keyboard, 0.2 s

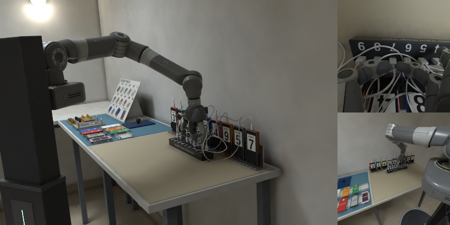R 101 471 1648, 3 100 6, -44 -4 90, 8, tips 0 -17 159, 30 95 176, 0 14 162, -30 95 176. Base. Camera 537, -1 19 98, 100 7 0

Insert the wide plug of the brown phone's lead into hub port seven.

> a2 r4 x8 middle 0 -1 -1
